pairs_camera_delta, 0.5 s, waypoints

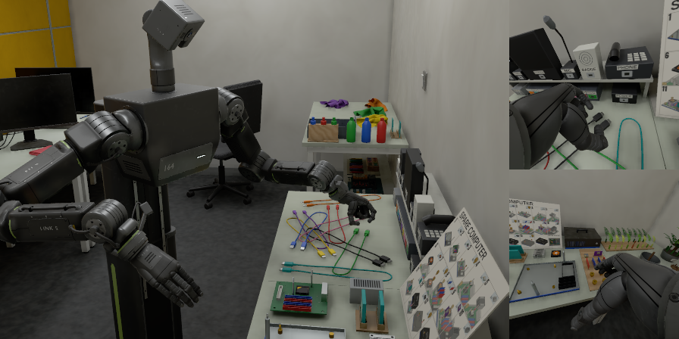R -147 234 1058, 37 70 61, 71 21 -67, 81, tips 13 -10 103, 18 89 104, 3 90 105, -11 90 102, -24 88 86. L 335 170 1605, 22 97 -10, -90 16 -41, 19, tips 14 -18 91, 14 -61 91, 5 -37 62, -8 -34 56, -18 -33 50. Base. Camera 812, -2 -95 -31

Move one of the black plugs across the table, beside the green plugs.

R: position x=+0 y=-1 z=+1 rotation rx=+0.1 ry=-0.2 rz=-0.2 | L: position x=+0 y=+0 z=+1 rotation rx=-0.1 ry=+0.0 rz=+0.1 grip=-1 thumb thumb_x=+0 thumb_y=+0 thumb_z=+0 index index_x=+0 index_y=+0 index_z=+0 middle middle_x=+0 middle_y=+0 middle_z=+0 ring ring_x=+0 ring_y=+0 ring_z=+0 little little_x=+0 little_y=+0 little_z=+0 | base forward=+12 left=-11 turn_left=+0.2
